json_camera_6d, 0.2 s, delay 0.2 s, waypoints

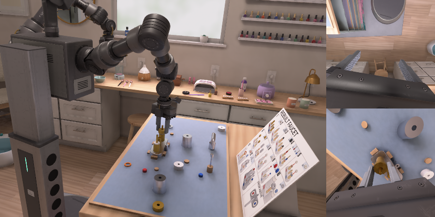R -4 99 1212, -7 93 36, 79 27 -55, 37. L -345 -310 1622, -6 93 36, -90 -21 39, 110. Base. Camera 619, 6 -93 -36
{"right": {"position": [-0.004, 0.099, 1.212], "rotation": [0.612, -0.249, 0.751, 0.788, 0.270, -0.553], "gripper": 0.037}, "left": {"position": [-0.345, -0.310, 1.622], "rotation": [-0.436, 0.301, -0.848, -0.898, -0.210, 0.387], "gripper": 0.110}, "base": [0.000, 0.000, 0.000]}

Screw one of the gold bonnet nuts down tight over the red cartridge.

{"right": {"position": [-0.004, 0.106, 1.216], "rotation": [0.613, -0.249, 0.750, 0.787, 0.269, -0.555], "gripper": 0.027}, "left": {"position": [-0.345, -0.310, 1.622], "rotation": [-0.436, 0.300, -0.848, -0.898, -0.210, 0.387], "gripper": 0.110}, "base": [0.000, 0.000, 0.000]}
